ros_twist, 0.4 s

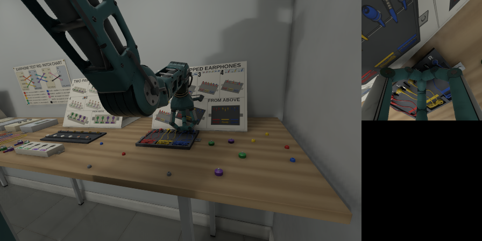R 339 436 17, 0 0 -100, -28 -96 0, 0, tips 0 -8 136, 7 4 136, -6 4 135. Base. Camera 195 -172 255, 20 93 -30, 97 -24 -10

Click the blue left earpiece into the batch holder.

twist: {linear: {x: -0.001, y: 0.000, z: 0.009}, angular: {x: 0.00, y: 0.00, z: 0.00}}
gripper: {position: 0.015}
thumb: {thumb_x: 0.000, thumb_y: -0.013, thumb_z: 0.005}
index: {index_x: 0.013, index_y: 0.008, index_z: 0.005}
middle: {middle_x: -0.013, middle_y: 0.008, middle_z: 0.005}
cmd_vel: {linear: {x: 0.000, y: 0.000}, angular: {z: 0.000}}
